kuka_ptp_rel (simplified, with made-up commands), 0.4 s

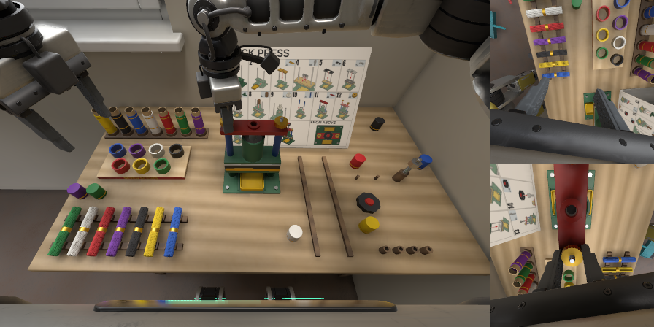R joints 100 5 -101 81 -79 82 151, 441 41 227, 0 0 -100, -98 -22 0, 29. L joints 102 67 -85 124 -76 101 -51, 344 259 309, -1 0 -100, 94 -33 -1, 70. Torso joints 433. Base. Head 0 55. Camera 112 0 535, 57 0 -82, 0 -100 0

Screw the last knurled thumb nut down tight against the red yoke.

R: PTP_REL {A1 -1.59, A2 0.25, A3 2.24, A4 -0.06, A5 -1.97, A6 1.85, A7 -40.51}
R: GRIP(43.9)
